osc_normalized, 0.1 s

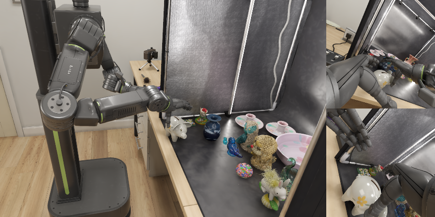R 403 -307 846, 32 13 -94, 75 57 33, 81, tips 13 -19 99, 18 97 100, 3 98 101, -10 98 97, -23 95 80. L 304 -247 892, 32 -90 -29, -94 -34 0, 81, tips 13 19 99, 18 -97 99, 3 -98 101, -11 -98 98, -24 -95 80. Camera 132 -1100 1322, 23 86 -47, 97 -23 5

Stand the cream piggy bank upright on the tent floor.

[-0.001, 0.001, -0.051, 0.000, 0.000, 0.000, -1.00, 0.000, 0.018, 0.009, 0.000, -0.018, 0.010, -0.001, -0.012, 0.006, 0.000, 0.000, 0.000, 0.000, -0.007, 0.002, 0.000, 0.000, 0.000, 0.000, 0.000, 0.000, -1.00, 0.000, 0.000, 0.000, 0.000, 0.000, 0.000, 0.000, 0.000, 0.000, 0.000, 0.000, 0.000, 0.000, 0.000, 0.000]
